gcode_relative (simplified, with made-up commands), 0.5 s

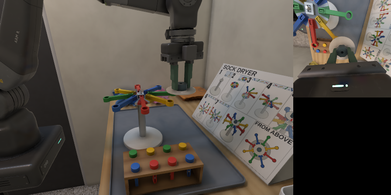R 629 -106 259, 1 0 -100, 98 21 1, 32. Base. Camera 461 -539 396, 13 92 -36, 99 -16 -4

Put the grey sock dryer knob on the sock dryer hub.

G91 G1 X-88.6 Y82.9 Z4.9 A0.1 B-0.1 C34.1 S0.2
